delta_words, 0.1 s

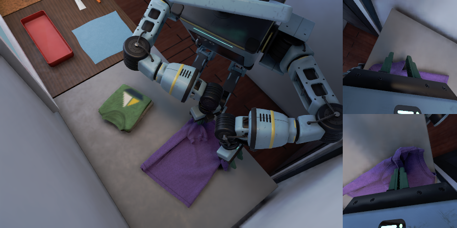R 148 1002 439, -7 100 -4, 90 8 42, 3. L 271 956 256, 36 88 -30, -65 0 -76, 34. Base. Camera 1827, 2 90 43, 100 -2 0

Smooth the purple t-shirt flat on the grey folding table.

R right 6 down 5 away 8 tipnear 1 cw 2 tipleft 2 open 3 L right 0 B500500500
